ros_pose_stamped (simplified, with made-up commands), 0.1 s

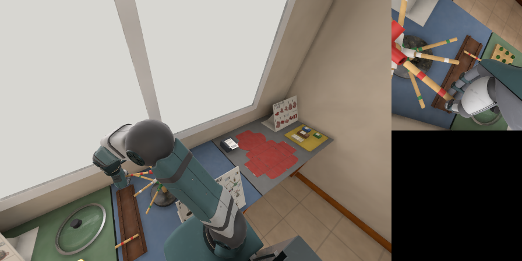R 500 288 314, 64 -11 -76, -73 23 -64, 7, tips 15 35 125, 24 57 126, 7 57 125. Base. Camera 13 134 966, 65 -35 -67, -48 -88 0
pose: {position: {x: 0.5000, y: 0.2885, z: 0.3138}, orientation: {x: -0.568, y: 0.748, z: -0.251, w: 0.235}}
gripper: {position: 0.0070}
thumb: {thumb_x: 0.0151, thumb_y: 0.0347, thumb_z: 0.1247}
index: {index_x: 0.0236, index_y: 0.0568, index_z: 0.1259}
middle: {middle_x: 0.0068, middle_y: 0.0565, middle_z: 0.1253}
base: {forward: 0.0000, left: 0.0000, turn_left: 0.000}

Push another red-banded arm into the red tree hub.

pose: {position: {x: 0.4999, y: 0.2842, z: 0.3137}, orientation: {x: -0.569, y: 0.747, z: -0.251, w: 0.234}}
gripper: {position: 0.0000}
thumb: {thumb_x: 0.0162, thumb_y: 0.0454, thumb_z: 0.1208}
index: {index_x: 0.0228, index_y: 0.0509, index_z: 0.1239}
middle: {middle_x: 0.0063, middle_y: 0.0514, middle_z: 0.1232}
